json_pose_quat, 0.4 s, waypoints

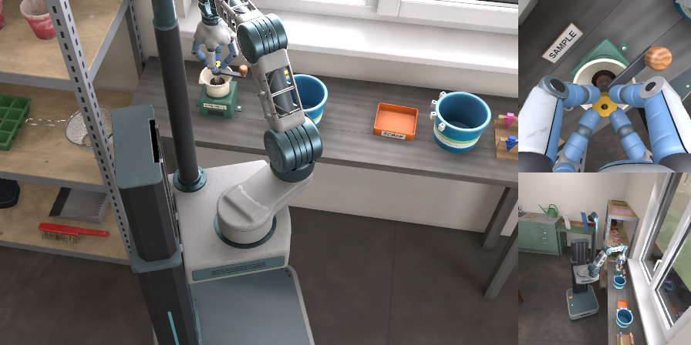R 67 512 180, 0 -1 -100, -31 -95 1, 22, tips 0 -20 155, 20 0 156, 0 20 156, -20 0 156. Base. Camera -66 -921 1494, 11 61 -79, 98 -19 -1
{"arm": {"position": [0.067, 0.512, 0.180], "rotation": [0.003, 0.988, -0.156, -0.001], "gripper": 0.022, "thumb": [0.000, -0.020, 0.155], "index": [0.020, 0.000, 0.156], "middle": [0.000, 0.020, 0.156], "ring": [-0.020, 0.000, 0.156]}, "base": [0.000, 0.000, 0.000]}

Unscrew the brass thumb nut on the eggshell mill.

{"arm": {"position": [0.067, 0.512, 0.182], "rotation": [0.000, 0.998, 0.056, 0.000], "gripper": 0.007, "thumb": [0.000, 0.008, 0.137], "index": [-0.022, 0.000, 0.120], "middle": [0.000, -0.022, 0.120], "ring": [0.022, 0.000, 0.121]}}
